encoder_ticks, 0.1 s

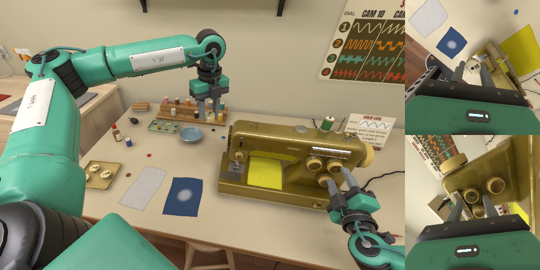R joints 90 33 -126 113 -33 -65 -129, 653 -58 202, 91 42 0, -11 24 -97, 50. L joints 107 60 -96 103 -80 96 -73, 566 348 315, 0 -1 -100, 90 -44 1, 38. Torso joints 609. Base. Head 36 39. Camera 125 52 661, 63 46 -63, 59 -81 0
3073,2422,616,3338,1671,1305,586,50,3265,2729,955,3220,1141,3138,1219,38,609,0,0,2048,2459,2492

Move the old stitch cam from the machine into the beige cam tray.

3072,2421,616,3337,1670,1304,586,50,3250,2822,945,3263,1114,3128,1145,20,610,0,0,2048,2458,2492
